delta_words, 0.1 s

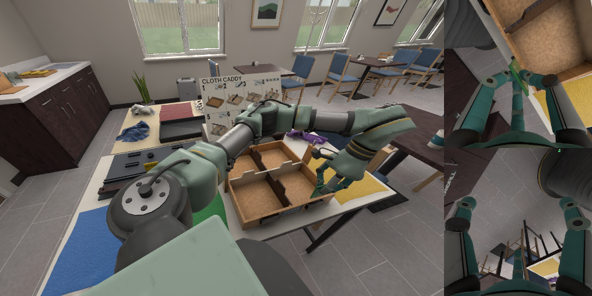R 478 305 -265, 0 100 0, -53 0 85, 142, tips 0 -82 147, 71 41 147, -71 41 147. L 328 417 288, -20 98 -6, -28 0 96, 0, tips 0 11 147, 5 -4 146, -5 -5 146. Base. Head 58 40. Camera 546, 0 64 76, 100 0 0

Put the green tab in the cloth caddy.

R right 0 tipaway 0 L right 5 down 11 near 6 tipaway 0 open 19t500478487i476515481m523515480 B500500500
